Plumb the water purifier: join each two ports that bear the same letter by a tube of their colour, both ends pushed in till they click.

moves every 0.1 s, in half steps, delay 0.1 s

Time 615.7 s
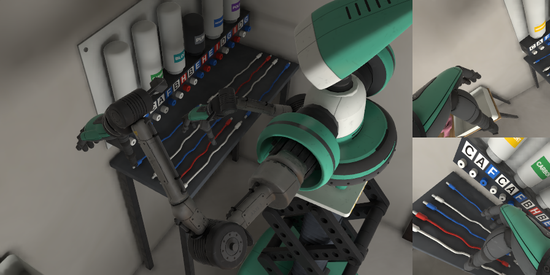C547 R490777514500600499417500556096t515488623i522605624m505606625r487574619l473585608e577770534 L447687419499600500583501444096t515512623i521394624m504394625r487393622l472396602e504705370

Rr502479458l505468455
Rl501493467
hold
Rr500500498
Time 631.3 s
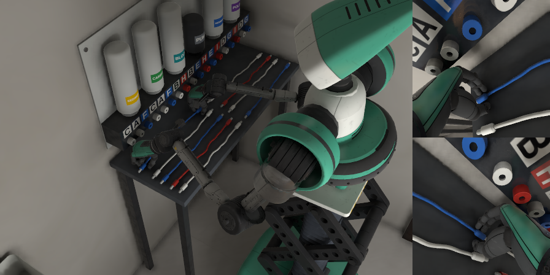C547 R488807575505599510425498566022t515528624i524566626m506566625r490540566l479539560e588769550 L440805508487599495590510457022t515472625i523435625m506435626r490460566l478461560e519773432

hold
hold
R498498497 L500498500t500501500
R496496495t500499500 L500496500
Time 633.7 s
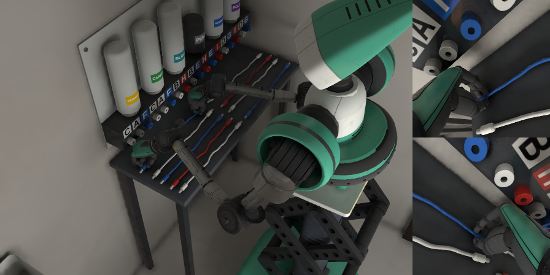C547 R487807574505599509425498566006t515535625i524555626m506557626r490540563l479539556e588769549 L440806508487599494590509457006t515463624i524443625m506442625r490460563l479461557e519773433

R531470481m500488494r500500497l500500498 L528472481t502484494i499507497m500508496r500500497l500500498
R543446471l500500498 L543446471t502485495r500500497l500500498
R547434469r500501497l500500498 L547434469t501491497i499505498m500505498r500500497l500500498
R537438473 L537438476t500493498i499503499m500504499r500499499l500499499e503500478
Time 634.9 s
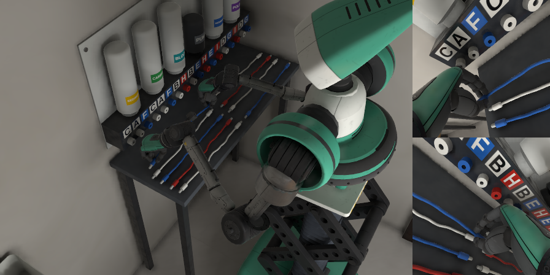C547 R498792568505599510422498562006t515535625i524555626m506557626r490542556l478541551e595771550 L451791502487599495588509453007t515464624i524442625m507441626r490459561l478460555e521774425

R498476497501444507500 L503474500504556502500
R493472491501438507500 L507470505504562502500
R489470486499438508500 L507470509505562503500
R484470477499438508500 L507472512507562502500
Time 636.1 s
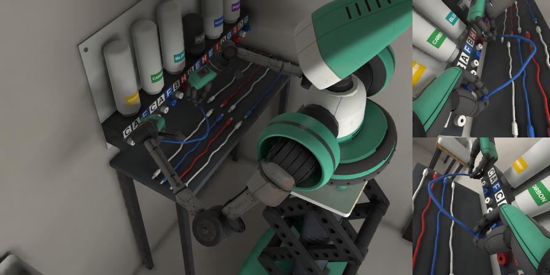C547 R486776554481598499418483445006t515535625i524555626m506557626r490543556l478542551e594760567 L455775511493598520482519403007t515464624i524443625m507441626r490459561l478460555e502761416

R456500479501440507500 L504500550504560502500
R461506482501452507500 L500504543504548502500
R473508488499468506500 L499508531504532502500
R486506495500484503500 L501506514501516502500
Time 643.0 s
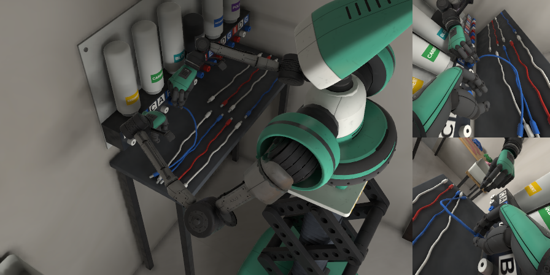C547 R473777552478597489449479416006t515535625i524555626m506557626r490543556l478542551e572750564 L456773508495598518469515406017t515469625i524437625m506437625r490459565l478461559e497757417

L498558456489442499500
L504562479489442499500
L502564493490440500500
L501566504490442500500e540534509
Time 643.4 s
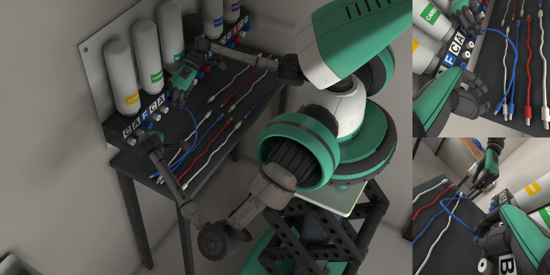C547 R473777552478597489449479416006t515535625i524555626m506557626r490543556l478542551e572750564 L455784497491599507509508401017t515469625i524437625m506437625r490460566l478461560e506761404

L499564506490446500500
L498556507492458499500
L497542505494472499500
L498524504497486500500
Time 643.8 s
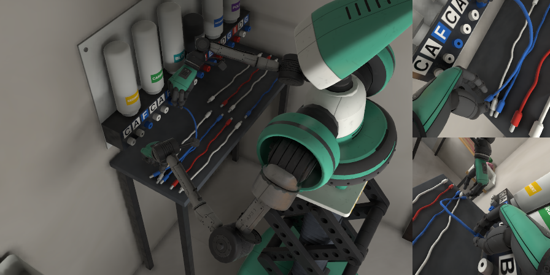C547 R473777552478597489450479416006t515535625i524555626m506557626r490543556l478542551e572750564 L455796497491600498544502410017t515469625i524437625m506437625r490460566l478461560e513767407

hold
hold
L500500500
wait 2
L479506496500502500500
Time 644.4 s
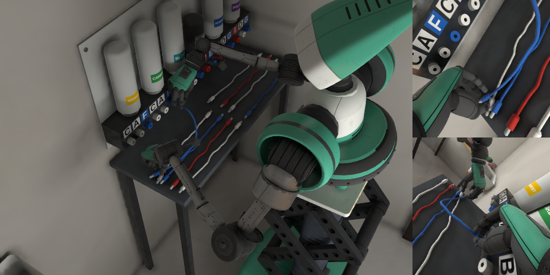C547 R473777552478597489449479416006t515535625i524555626m506557626r490543556l478542551e572750564 L454800497491600496550501413017t515469625i524437625m506437625r490460566l478461560e514768408

L461514495500504500500
L459520494
L475522497
L488522497
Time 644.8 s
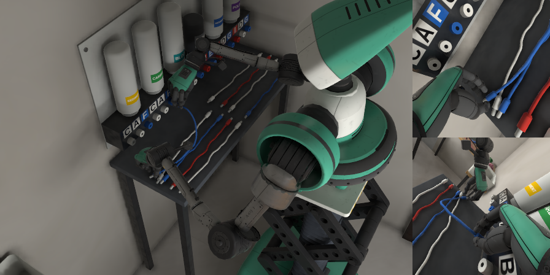C547 R473777552478597489450479416006t515535625i524555626m506557626r490543556l478542551e572750564 L448803497491600496548501412017t515469625i524437625m506437625r490460566l478461560e512767410

L494518502
L494512512
L488504524
L483500531
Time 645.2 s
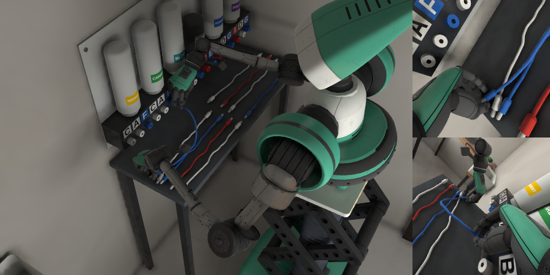C547 R473777552478597489449479416006t515535625i524555626m506557626r490543556l478542551e572750564 L446806498491600496548501412017t515469625i524437625m506437625r490460566l478461560e512767411

L483500531
L492496516
L501490502
L508480494
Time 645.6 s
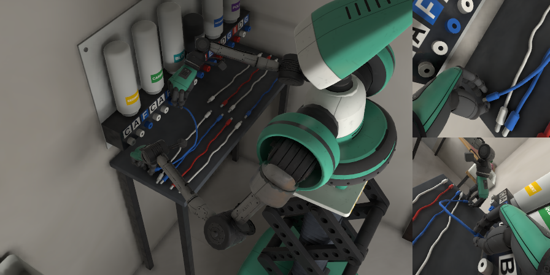C547 R473777552478597489450479416006t515535625i524555626m506557626r490543556l478542551e572750564 L444805502491600496548501412017t515470625i524437625m506437625r490460566l478461560e509767416

L515474496
L531478501
L544486504
L535494503
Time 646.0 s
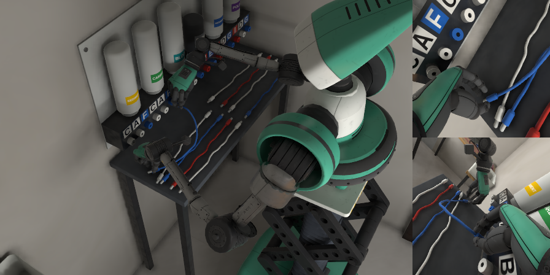C547 R473777552478597489449479416006t515535625i524555626m506557626r490543556l478542551e572750564 L448801502491600496548501412017t515470625i524437625m506437625r490460566l478461560e510767414

hold
hold
hold
hold
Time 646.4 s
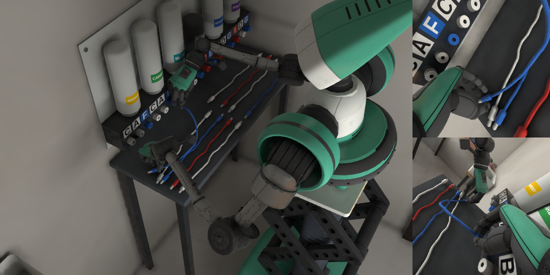C547 R473777552478597489450479416006t515535625i524555626m506557626r490543556l478542551e572750564 L451801502491600496548501412017t515470625i524437625m506437625r490460566l478461560e512768413

hold
hold
hold
hold
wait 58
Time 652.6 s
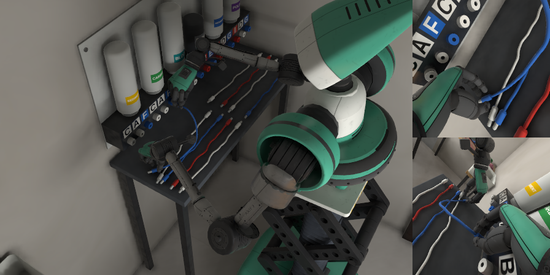C547 R473777552478597489449479416006t515535625i524555626m506557626r490543556l478542551e572750564 L451801502491600496548501412017t515470625i524437625m506437625r490460566l478461560e512768413

hold
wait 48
L500500503500520500500
L501504504500538500500
L500510503500532500500
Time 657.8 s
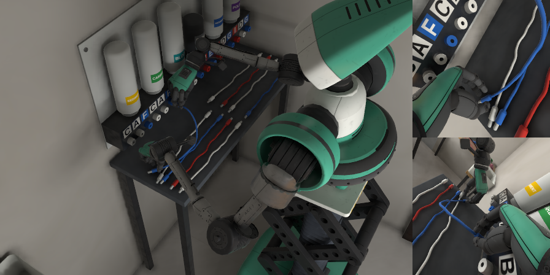C547 R473777552478597489449479416006t515535625i524555626m506557626r490543556l478542551e572750564 L451801503490599497541501409017t515469625i524437625m506437625r490460566l478461560e511768413

L498518501
L500520503
L501518502
L502514499
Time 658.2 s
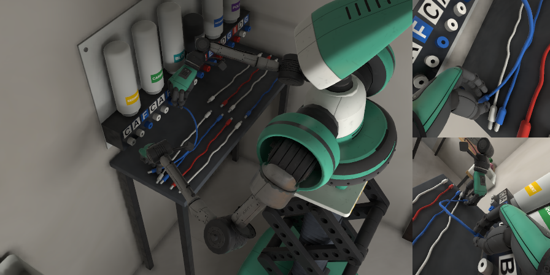C547 R473777552478597489449479416006t515535625i524555626m506557626r490543556l478542551e572750564 L451804503490600498532501405017t515469625i524437625m506437625r490460566l478461560e509766413

L500510500
L500506500
hold
hold
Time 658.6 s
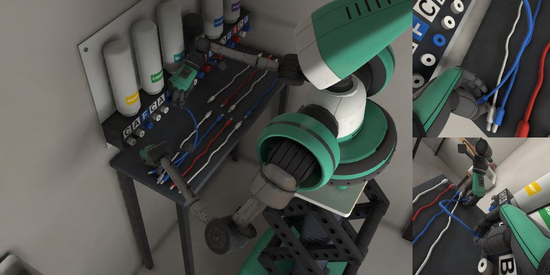C547 R473777552478597489449479416006t515535625i524555626m506557626r490543556l478542551e572750564 L451806503490600498532501405017t515470625i524437625m506437625r490460566l478461560e510767413

hold
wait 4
Lt500500499
Lt500494499i500504500m500504500
Lt500495500
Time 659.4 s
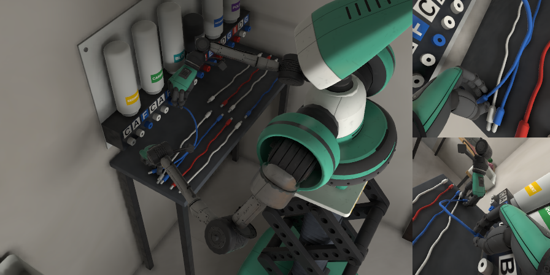C547 R473777552478597489449479416006t515535625i524555626m506557626r490543556l478542551e572750564 L451806503490600498532501405017t515469624i524437625m506437625r490460566l478461560e510767413

Li500504500m500504500
Lt500502500i500505500m500499500
L500502500500500500500i500505500
Li500505500
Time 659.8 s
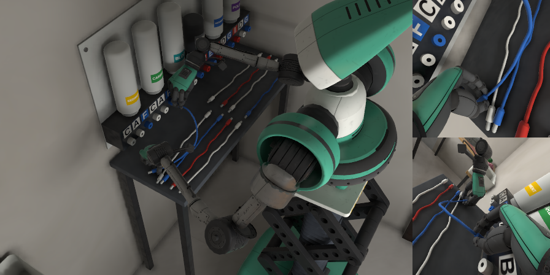C547 R473777552478597489449479416006t515535625i524555626m506557626r490543556l478542551e572750564 L451806503490600498532501405011t515467624i524442626m506440625r490460566l478461560e510767413

Lt500499500i500501500m500501500
Lt501491498i499503498m500504499r500500499l501500499
Lt502483495i498507497m499508497r500500497l501500497
L500502497t502479493i498511496m499509496
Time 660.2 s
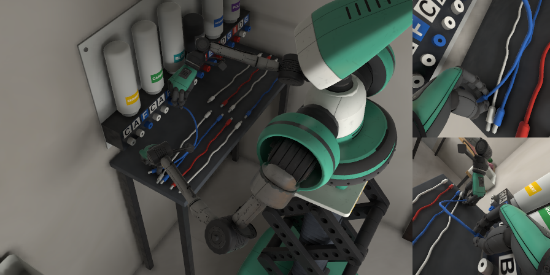C547 R473777552478597489449479416006t515535625i524555626m506557626r490543556l478542551e572750564 L451806503490600498532501405009t515466624i524443625m506441625r490460565l479461559e510767413

L500496497t502480493r500500497l501500497
L502484496m500509496r500500497l501500497
L512470499503506500500t502482494i498510497m500508497
L530454499506518501500t502486495i498508497m500506497r500500497l500500498
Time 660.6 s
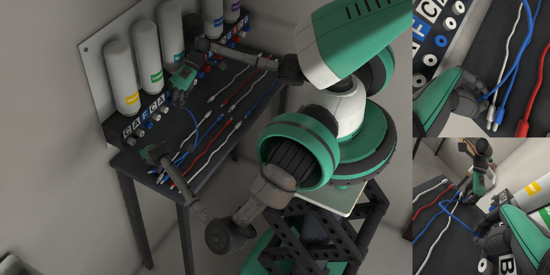C547 R473777552478597489449479416006t515535625i524555626m506557626r490543556l478542551e572750564 L452804503490600498531501405007t515465624i524444626m506442625r490460561l479461555e510767412

L543444507508534501500m500507497l500500498
L545430525511548501500t502484495i498509497r500499497l500500498
L540420542513558500500t502482494i498510497m499509497l500499498
L535416551513562500500t502480493i497511496m499509496
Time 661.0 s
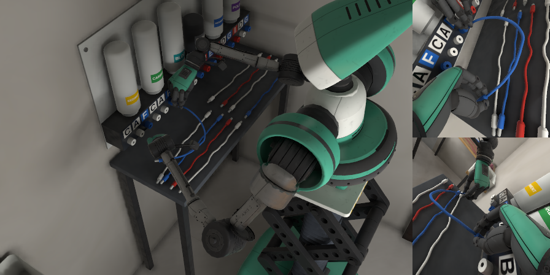C547 R473777552478597489449479416006t515535625i524555626m506557626r490543556l478542551e572750564 L460792506490599507506508401007t515465624i524444626m507442625r490459558l479461553e508764409

L524416550514562502500t502478492i497512495m499510495r499499499l500499499
L509418544516562500500m500510495l500499499
L486434537514560499500r500499499
L465466533513554500500
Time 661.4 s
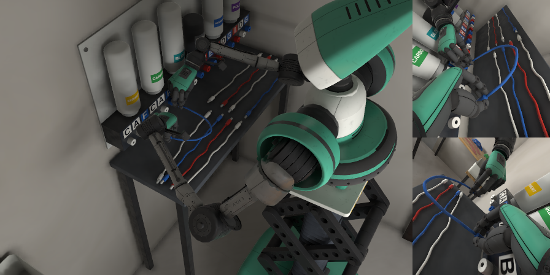C547 R473777552478597489449479416006t515535625i524555626m506557626r490543556l478542551e572750564 L464776516495598520464517408006t515465624i524444626m507442625r490458557l478459552e499759417

L458498530508540501500
L467516523506522501500
L478518514
Lr499499499l500499500
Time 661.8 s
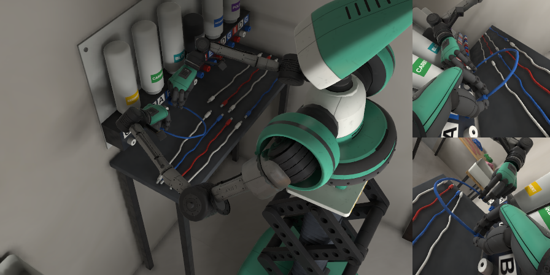C547 R473777552478597489450479416006t515535625i524555626m506557626r490543556l478542551e572750564 L457775521500597526443521420006t515465624i524445626m507442625r490458556l478459551e493753430

hold
hold
L494504502
L488506507500498503500
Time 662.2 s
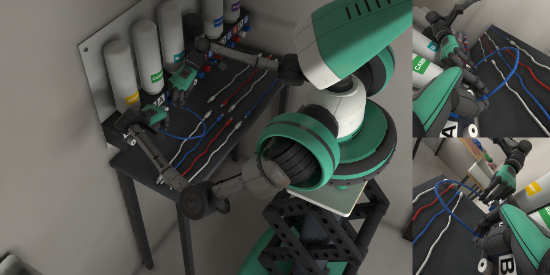C547 R473777552478597489449479416006t515535625i524555626m506557626r490543556l478542551e572750564 L456776522500597526444521420006t515465624i524445626m507442625r490457556l478458551e493753431

L486504508
L491500507501498502500
L491498507
L491498507
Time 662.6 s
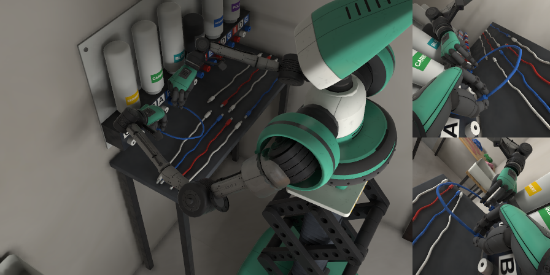C547 R473777552478597489450479416006t515535625i524555626m506557626r490543556l478542551e572750564 L454777523499597526444521420006t515465624i524445626m507442625r490457556l478458551e492752433

hold
hold
L496500501
hold
hold
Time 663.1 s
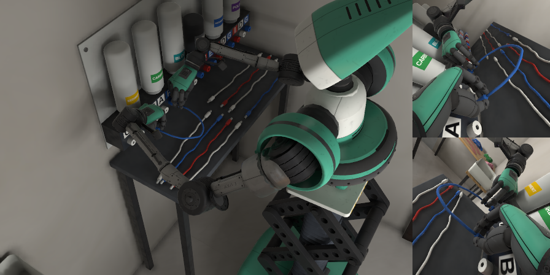C547 R473777552478597489449479416006t515535625i524555626m506557626r490543556l478542551e572750564 L453777524499597526444521420007t515465624i524444626m507442625r490457556l478458551e492752434

hold
L494498502
L491498502
L488500504
L485500504
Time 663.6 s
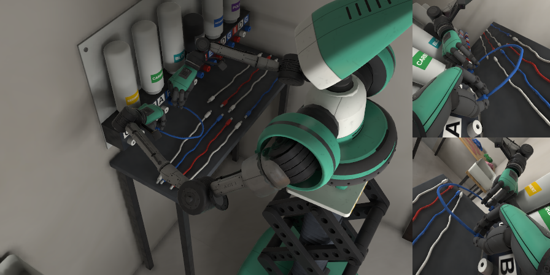C547 R473777552478597489449479416006t515535625i524555626m506557626r490543556l478542551e572750564 L453777524499597526444521420007t515465624i525444626m507442625r490457556l478458551e492751434

L485500504
L491500505
L493500508
L491500507
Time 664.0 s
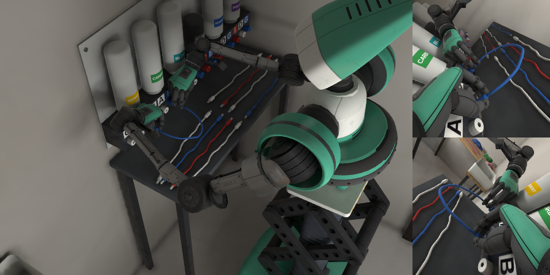C547 R473777552478597489449479416006t515535625i524555626m506557626r490543556l478542551e572750564 L452777524499597526444521420007t515464624i525444626m507441625r490457556l478458551e491751435

L490500503
L494500499
L500498500
L500500500
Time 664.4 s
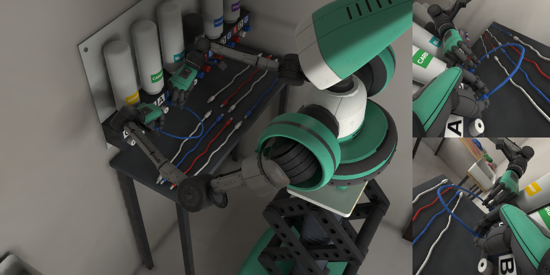C547 R473777552478597489450479416006t515535625i524555626m506557626r490543556l478542551e572750564 L452777524499597526444521420007t516464624i525443626m507441625r490457556l478458551e491751436

L500500500
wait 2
R498500501t502521492i498490496m499489495r500500501 L498500501t501481493i497511496m498510496r500500501
R497500502t501511496i499498498m500496497r500498503l500500502 L497500502t500491497i498504498m499504498r500501504l501502503
Rt500499499i499506499m500504499r500498505l501497505 Lt500502499i500496499m499497499r500502509l501503504
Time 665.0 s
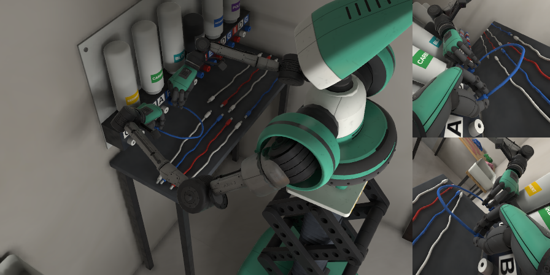C547 R473777552478597489449479416006t515535625i524555626m506557626r490543556l478542551e572750564 L452777524498597526444521420007t516464624i524443626m507441625r490457556l478458551e492751435

R498500501501500502500t500495500i499508500m500507500r500498508l501497506 L497500502501498502500t499506500i500494499m500495500r500501506l501502507
R500500500506506508500t499494500i500508500m500506500l501498506 L500500500505494509500t499506500i500494499l500501503
R505502496514512517500i500505500m500504500r500500504 L505500496510488520500t499505501r500500502l500500502
R511502491526520530500t500498500i500501500m500501500r500500502 L512498493517482535500t500502500i500498500r500500502l500500503
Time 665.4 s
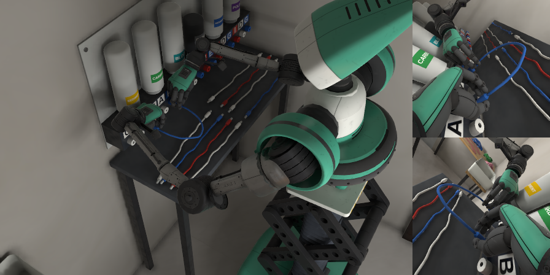C547 R472777553476597491449479417016t515531624i524563625m506563625r490540564l479539558e573750564 L452777525496596527445521419016t515469624i524438625m506437625r490459563l479461557e492752434

R516502488534526540500 L518500491522476544500i500500501l500500502
R516502485536528546500t500501500 L521500491525472549500t500499500r500501501l500500502e562552424
R515504486537528547500 L521502491527472550500r500501501e570550430
R513508487537528547500 L518506494528472552500e577548440
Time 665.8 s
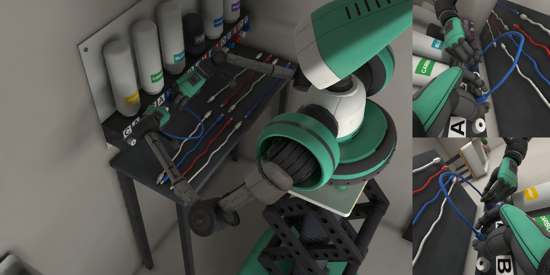C547 R474777552454587516440482422019t515529624i524564625m506564625r490540566l479539559e589760564 L453777524465586537453518414019t515471624i524436626m506436625r490459565l478461559e501761420

R510510487536528546500 L516508495527474550500l501500500e580544453
R507506489530524538500 L513504497522478541500
R507504492524518527500 L510502497516484530500
R503504498514510515500 L504502499508492517500
